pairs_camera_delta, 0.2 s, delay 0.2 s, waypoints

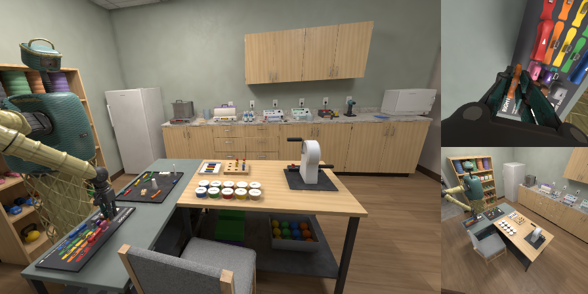R -578 355 974, 7 94 33, -98 0 19, 15. Base. Camera 712, -6 -94 -33

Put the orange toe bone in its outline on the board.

position x=-50 y=+34 z=-81 rotation rx=-0.5 ry=+2.2 rz=+0.9 grip=-9 | base forward=+0 left=+0 turn_left=+0.0
